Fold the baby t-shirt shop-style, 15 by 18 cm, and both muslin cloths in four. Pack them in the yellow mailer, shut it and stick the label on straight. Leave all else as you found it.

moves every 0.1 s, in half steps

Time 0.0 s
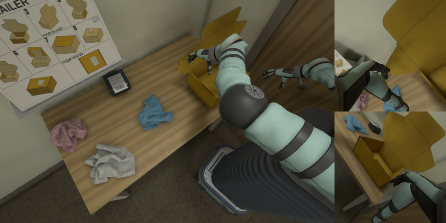C566 R642686375500600500426500567080t513490603i518589604m503590605e717649316 L541652370500600500574500433081t513510603i518411604m503411605e542582286

R499496497 L499496497
R494492498 L499496487
R486484500 L497496473
R474474502 L491496457
R463464504 L487494442
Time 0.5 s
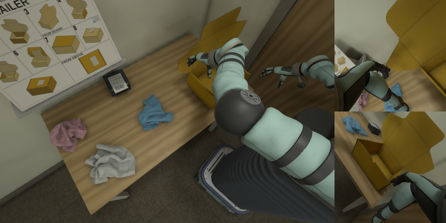C566 R639684376500600500426500567080t513490603i518589604m503590605e714650317 L541652365500600500574500433081t513510603i518411604m503411605e539581282

R458458505 L484494433
R456458504 L483494430
R456458504 L486492429
R458458505 L486492429
R459458506e458510536 L485494431e474482446
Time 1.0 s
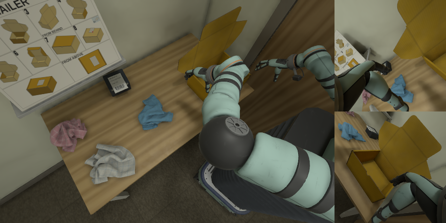C566 R626672377500600500426500567080t513490603i518589604m503590605e701655324 L536651345500600500574500433081t513510603i518411604m503411605e529577266

R458460505e466504549 L486494432
R459460506e458504544 L486492432
R459458506e452502537 L486492432
R458458505e453500540 L486494432
R458458505e455496544 L485494431
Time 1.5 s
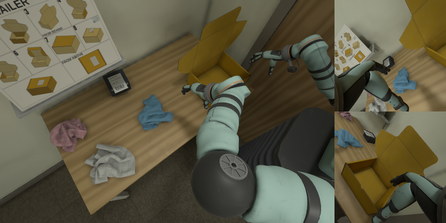C566 R614661379500600500426500567080t513490603i518589604m503590605e689655335 L533649326500600500574500433081t513510603i518411604m503411605e524573250

R458460505e451496539 L486494432
R459460506e455490544 L488494433
R459458506e456486545 L488494433
R459458506 L486492432
R465464505e455488527 L489494442
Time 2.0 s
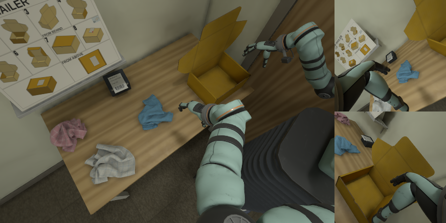C566 R603652380500600500426501567080t513490603i518589604m503590605e675653346 L529648310500600500574500433081t513510603i518411604m503411605e523570231

R473472503e476486534 L492496455
R486482503e492488529 L497496473
Re499496512 L500496490
hold
hold
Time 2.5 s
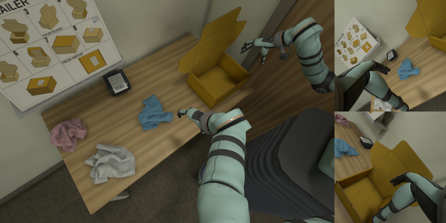C566 R599648381500600500426500567080t513490603i518589604m503590605e671650351 L528648303500600500574500433081t513510603i518411604m503411605e523569225

hold
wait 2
R502496497 L504496498
R504494498
hold
L503496499
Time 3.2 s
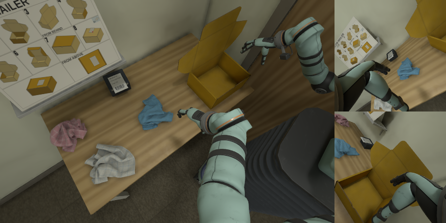C566 R599648381500600500426500567080t513490603i518589604m503590605e671650350 L528648303500600500574500433081t513510603i518411604m503411605e523569225

hold
B500501500
B502506498
R501498498 B505516494
B508527491
B511537488
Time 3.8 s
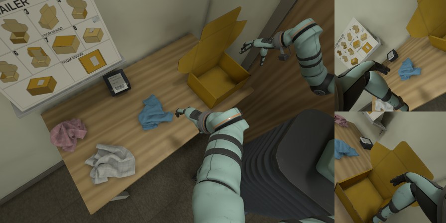C566 R596648379500600499427500568080t513490603i518589604m503590605e666650347 L525647303499600499573500432081t513510603i518411604m503411605e517569223

B514545485
B516552482
B518557480
B519560479
B519562478
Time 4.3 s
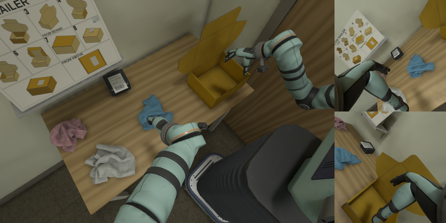C566 R575648366500600500432500573080t513490603i518589604m503590605e645650330 L498648294500600500568500427081t513510603i518411604m503411605e487569217

B519562479
B518560480
B517555481
B515549482
B513542485
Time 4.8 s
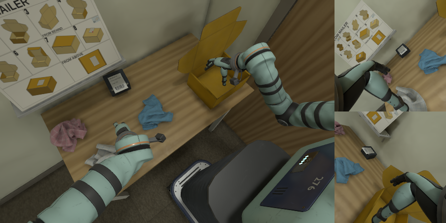C566 R553647354501600500438500578080t513490603i518589604m503590605e620650313 L471648289501600500562500422081t513510603i518411604m503411605e455569213

B510534489
B507524492
B504513496
hold
hold
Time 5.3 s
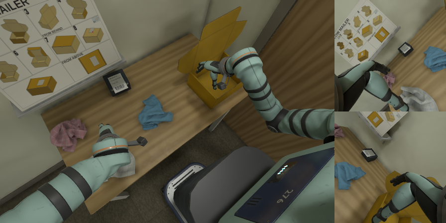C566 R545648351500600500440500580080t513490603i518589604m503590605e612651308 L461648287500600500560500420081t513510603i518411604m503411605e443569212

hold
hold
hold
hold
hold
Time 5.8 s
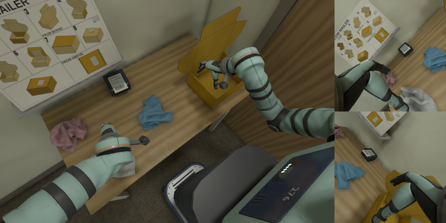C566 R546648351500600500440500580080t513490603i518589604m503590605e611650308 L462648288500600500560500420081t513510603i518411604m503411605e443569212

hold
hold
hold
R503500499 L503498499
R501506498e492512494 L501506498e497524493
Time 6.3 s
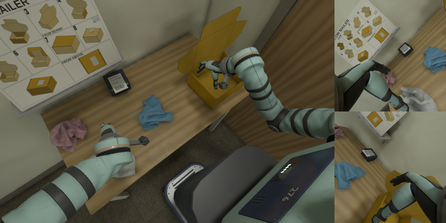C566 R546648351500600500440500580080t513490603i518589604m503590605e611651308 L462648288500600500560500420081t513510603i518411604m503411605e443569212

R501518498e486526488 L501520498e495546489
R501530498e485540487 L501530498e497558491
R501538498e485546487 L501538498e497564491
R503548499e490550486 L501546498e496570492
R503548499e492548487 L503548499e497568493
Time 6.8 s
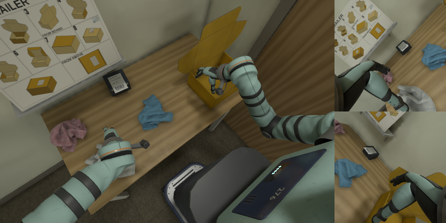C566 R546658351500600500440500580080t513490603i518589604m503590605e609661304 L462658288500600500560499420081t513510603i518411604m503411605e442585209

R503542499e490546490 L503542499e496560495
R501536498e486544493 L503536499500500500500e498554496
R501534498e483544493 L503532499e497550498
R503534499e485544494 L501534498e497550498
R503538499e486546493 L501538498e497552498
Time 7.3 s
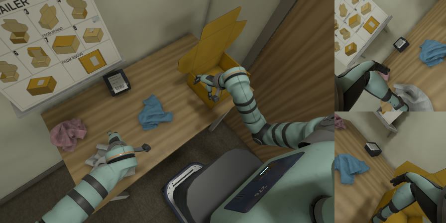C566 R546670351500600500440500580080t513490603i518589604m503590605e606674301 L462670288500600499560499420081t513510603i518411604m503411605e441600208

R501540498e484546491 L501540498e497554498
R503540499e484546491 L503538499e496554499
R503538499e483546493 L503538499e496554499
R501540498e481546492 L503540499e496556499
R501540498e481546489 L503540499e496558499
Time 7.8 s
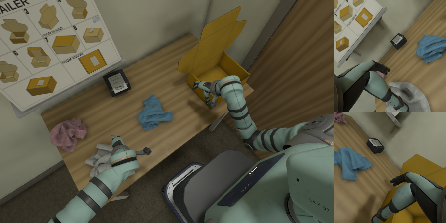C566 R546682351500600500440500580080t513490603i518589604m503590605e602687298 L462682288500600499560499420081t513510603i518411604m503411605e440616207

R503538499e481544489 L501538498e496556499
R503536499e478544490 L501536498e496552499
R503538499e473544486 L503538499e496556499
R503536499e467544484 L503536499e494556498
R501526498e457540485 L501526498e494550498
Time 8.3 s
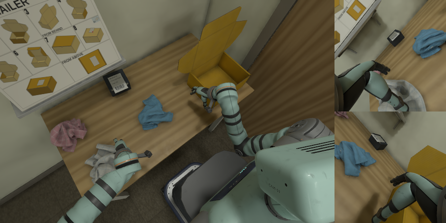C566 R546693351500600500440500580080t513490603i518589604m503590605e595700294 L462693288500600500560499420081t513510603i518411604m503411605e438631207

R501514498e455526484 L501514498e495540497
Re467508484 Le499524497
R504498498 L504498498
hold
hold
